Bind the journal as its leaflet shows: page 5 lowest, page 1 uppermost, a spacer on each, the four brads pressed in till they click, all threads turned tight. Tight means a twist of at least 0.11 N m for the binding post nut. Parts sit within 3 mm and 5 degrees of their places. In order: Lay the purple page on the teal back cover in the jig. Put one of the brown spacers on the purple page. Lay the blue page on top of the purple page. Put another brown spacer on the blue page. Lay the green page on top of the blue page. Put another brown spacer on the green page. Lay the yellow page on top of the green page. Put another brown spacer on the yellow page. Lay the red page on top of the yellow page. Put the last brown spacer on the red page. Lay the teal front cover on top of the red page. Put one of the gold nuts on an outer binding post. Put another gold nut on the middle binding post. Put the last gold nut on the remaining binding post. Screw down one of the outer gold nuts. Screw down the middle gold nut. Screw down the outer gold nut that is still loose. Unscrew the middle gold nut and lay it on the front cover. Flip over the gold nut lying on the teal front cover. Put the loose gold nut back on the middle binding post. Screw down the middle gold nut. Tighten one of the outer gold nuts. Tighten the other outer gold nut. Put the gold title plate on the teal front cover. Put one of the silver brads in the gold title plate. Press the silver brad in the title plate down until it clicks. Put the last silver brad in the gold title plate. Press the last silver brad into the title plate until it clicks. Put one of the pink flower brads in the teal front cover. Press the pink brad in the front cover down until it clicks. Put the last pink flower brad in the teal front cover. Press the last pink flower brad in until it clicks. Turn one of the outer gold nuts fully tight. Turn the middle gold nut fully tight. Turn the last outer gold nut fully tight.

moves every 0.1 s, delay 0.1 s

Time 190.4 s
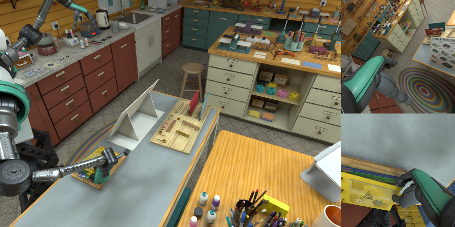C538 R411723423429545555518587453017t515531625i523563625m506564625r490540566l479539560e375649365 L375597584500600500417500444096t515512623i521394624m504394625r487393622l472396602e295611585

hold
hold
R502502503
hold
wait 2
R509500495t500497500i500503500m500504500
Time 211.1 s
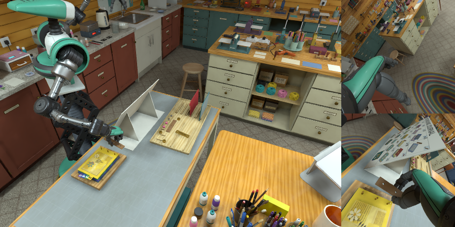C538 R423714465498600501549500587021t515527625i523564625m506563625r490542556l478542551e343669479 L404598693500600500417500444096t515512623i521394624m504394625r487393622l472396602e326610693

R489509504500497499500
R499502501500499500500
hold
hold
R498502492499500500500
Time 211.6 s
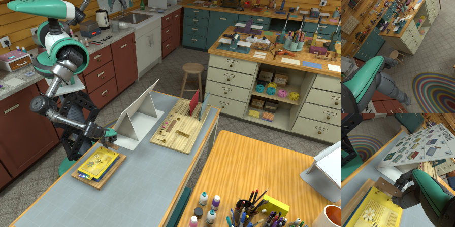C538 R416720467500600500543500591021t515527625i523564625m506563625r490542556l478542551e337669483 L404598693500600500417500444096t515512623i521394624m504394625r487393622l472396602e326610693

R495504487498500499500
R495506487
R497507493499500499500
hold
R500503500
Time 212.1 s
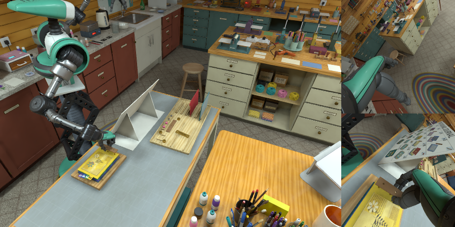C538 R415721463502600498543501590021t515527625i523564625m506563625r489542556l478542551e337669482 L404598693500600500417500444096t515512623i521394624m504394625r487393622l472396602e326610693

hold
R500501500
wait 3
R501501499
hold
hold
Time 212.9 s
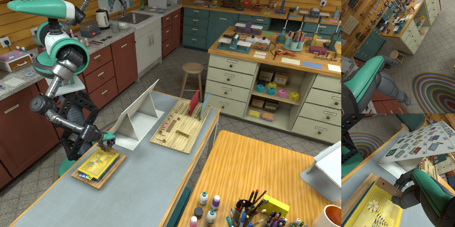C538 R415722462502600498543501590021t515527625i523564625m506563625r489542556l478542551e337669482 L404598693500600500417500444096t515512623i521394624m504394625r487393622l472396602e326610693

Ri500494499m500492497
hold
hold
R499502501500500499500
R498503501501499499500
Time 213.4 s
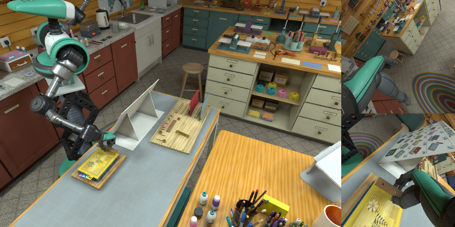C538 R415722462502600498543501590021t515527625i524563626m507563625r489542556l478542551e338669482 L404598693500600500417500444096t515512623i521394624m504394625r487393622l472396602e326610693

R498504501
R500505501
R500506500
R500506500
hold
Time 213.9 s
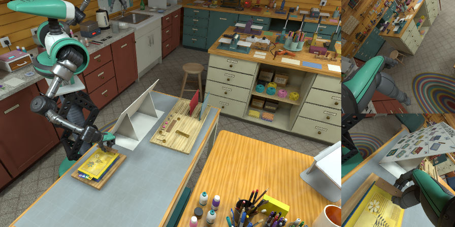C538 R415723463503600499542500591021t515527625i524563626m507563625r489542556l478542551e338670483 L404598693500600500417500444096t515512623i521394624m504394625r487393622l472396602e326610693

hold
hold
R500507500
R500512500t501511498i499495499m500494498
R500510500t500504499i500498499m500498499
Rt500499500i500501500m500501500
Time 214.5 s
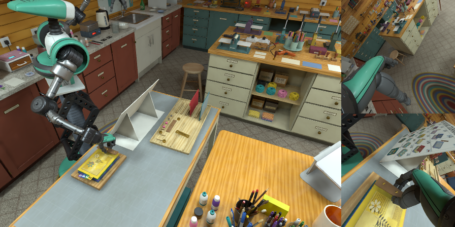C538 R415726463503600499542500591021t515527625i524563626m507563625r489542556l478542551e338670483 L404598693500600500417500444096t515512623i521394624m504394625r487393622l472396602e326610693

R499503499t500499500i500502500m500501500
Rt500498500i500502500m500502500
Rt500497500i500502500m500502500
R500503499500500499500t500494500i500506500m500506500r500499501l500499501
Rt500490500i500508500m500508500r501497503
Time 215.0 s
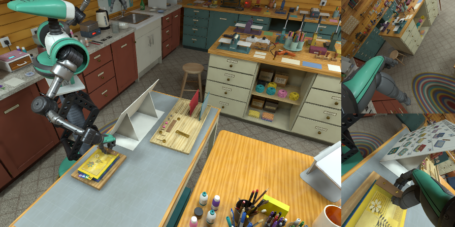C538 R415726463503600498542500591025t515526625i524566626m507566626r489542556l478542551e338671483 L404598693500600500417500444096t515512623i521394624m504394625r487393622l472396602e326610693

R500503500500500500500t500490500r500498506l500499504
Rt500491500i500503500l501499503
R499502499r500500503l501499506
R499502499r500500502
Rt501497500r500500502l501499504
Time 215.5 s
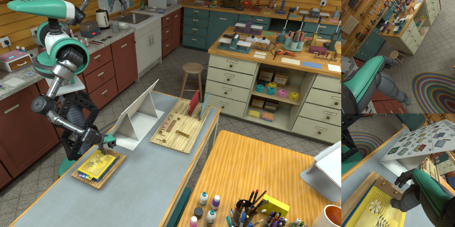C538 R415727463503600498542501591042t515517624i524574626m507574626r490540562l478540555e338671484 L404598693500600500417500444096t515512623i521394624m504394625r487393622l472396602e326610693

Rt501499500r500500502l500500502
R499502499r500500502
Rt501500500r500500502l500500501
Rt501501500
Rt501501500
Rt501502501
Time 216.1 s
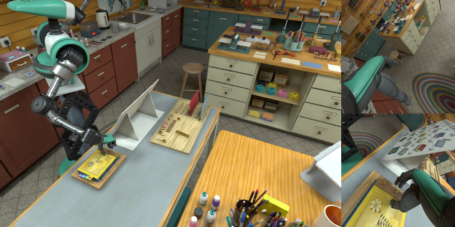C538 R415727462503600498542501591042t515517624i524574626m507574626r490540566l478539560e338671484 L404598693500600500417500444096t515512623i521394624m504394625r487393622l472396602e326610693

hold
Rt501502500
Rt501502500
R500492500t501502500
R500475500t501503500
R500459500
R500451500t500501500
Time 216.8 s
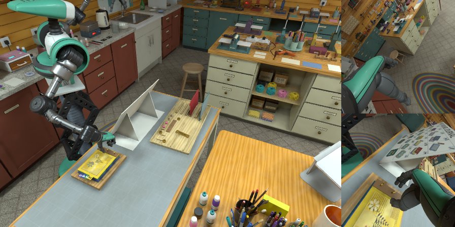C538 R415720462503600498542501591039t516520625i524574626m507574626r490540566l478539560e337669483 L404598693500600500417500444096t515512623i521394624m504394625r487393622l472396602e326610693

R500460500t499500500
R500479500
hold
hold
hold
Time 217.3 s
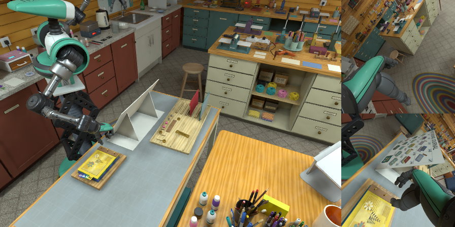C538 R414707462503600498542501591039t515520625i524574626m507574626r490540566l478539560e336665481 L404598693500600500417500444096t515512623i521394624m504394625r487393622l472396602e326610693

hold
B496497504
B490492511
B483485519
B476479526
B471474532
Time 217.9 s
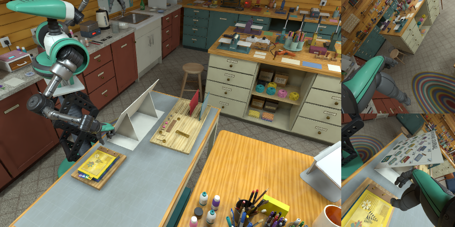C538 R416706462503600498539501592039t515520625i524574626m507574626r490540566l478539560e337666477 L400598692499600499418499442096t515512623i521394624m504394625r487393622l472396602e321610689

B467470537
R500502498 B465468540
B464467541
B465469540
B468471537
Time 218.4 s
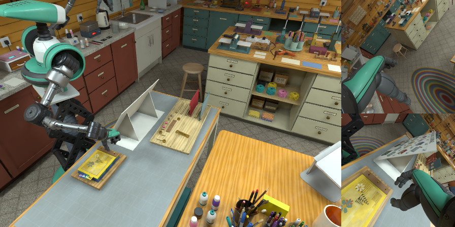C538 R426707451503600499527500596039t515520625i524574626m507574626r490540566l478539560e345666456 L380598677500600500426500432096t515512623i521394624m504394625r487393622l472396602e303610665

B472475532
B477479526
B483486518
B490492510
hold
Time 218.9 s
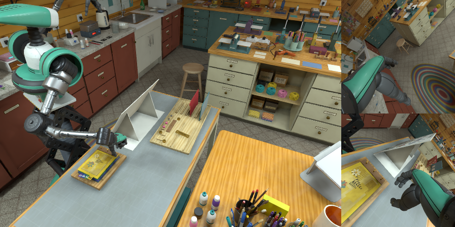C538 R434707443503600499517500599039t515520625i524574626m507574626r490540566l478539560e354666441 L366597663500600500434500425096t515512623i521394624m504394625r487393622l472396602e290610644

hold
hold
hold
hold
hold
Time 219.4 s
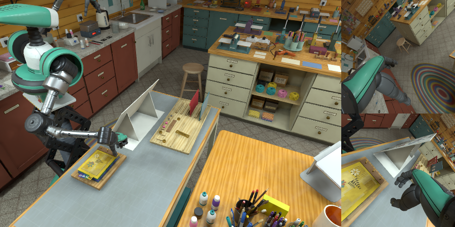C538 R435707444503600499517501599039t515520625i524574626m507574626r490540566l478539560e354666440 L365598664500600500434499425096t515512623i521394624m504394625r487393622l472396602e289610643

hold
hold
hold
R514486510503504505500t500505500i499493500m499494500
R528472518506508511500
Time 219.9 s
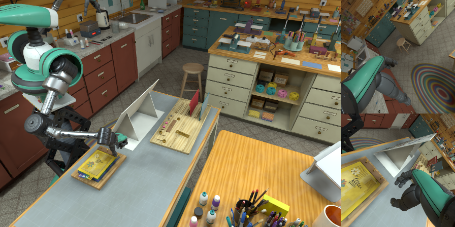C538 R435707443503600499517500599039t515520625i524574626m507574626r490540566l478539560e354666440 L365598663500600500434500425096t515512623i521394624m504394625r487393622l472396602e289610643

R539466525508510514500t500505500i500493500m500494500
R540471526509511515500t500505500i500495500m500494500
R540475528509512514500t500505500
R540479528508512514500t500503499i500497499m500498499
R541482529507512514500t501507498i500495498m500496498r500501498l501500498e544489500
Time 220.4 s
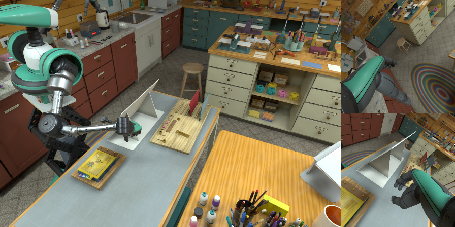C538 R451693455482597513533494594021t515528625i524564626m506564626r490540566l478539560e374663436 L365598663500600500434500425096t515512623i521394624m504394625r487393622l472396602e289610643

R542485530507513514500t500501500i500500499m500499500r500501500l501500500e543488502
R543488531507513513500i500501501m500500501r500500501e541488505
R543490532507513513500i500502501l500500501
R544492534506514513500m500501500
R544494534505514513500
